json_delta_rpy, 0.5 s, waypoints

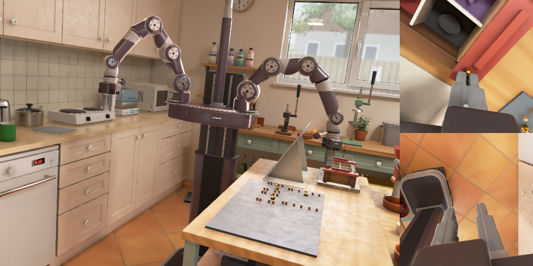R 320 -434 262, 0 0 -100, 0 -100 0, 27. L 11 605 113, 0 0 -100, 90 44 0, 3. Base. Camera 1740 576 486, -92 -34 -18, -36 93 10

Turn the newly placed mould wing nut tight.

{"right": {"position": {"x": 0.2, "y": 0.3, "z": 0.1}}, "left": {"position": {"x": -0.1, "y": 0.5, "z": 0.3}, "rotation": {"roll": -0.1, "pitch": -0.2, "yaw": -36.6}, "grip": 0.00}}
